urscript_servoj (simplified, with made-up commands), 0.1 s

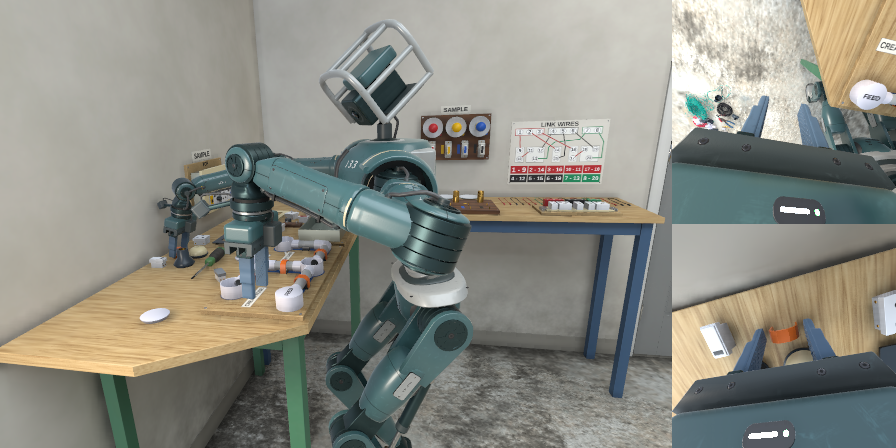R joints 90 24 -101 51 -93 72 -134, 665 -234 872, 23 -7 -97, -28 -96 0, 53. L joints 98 90 -78 124 -80 104 -162, 325 384 1002, 5 -1 -100, -31 -95 0, 42. Torso joints 339. Base. Camera 220 1024 1277, -5 -96 -26, -100 7 -4
right: servoj([1.5794, 0.4146, -1.7574, 0.8912, -1.6265, 1.2578, -2.3460])
right: rq_move(132)
left: servoj([1.7043, 1.5645, -1.3568, 2.1595, -1.3904, 1.8077, -2.8349])
left: rq_move(159)
set_torso([0.339])
set_base([0.000, 0.000, 0.0000])

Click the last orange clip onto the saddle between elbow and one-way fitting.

right: servoj([1.5792, 0.4142, -1.7572, 0.8903, -1.6265, 1.2578, -2.3465])
right: rq_move(225)
set_base([0.000, 0.000, -0.0001])
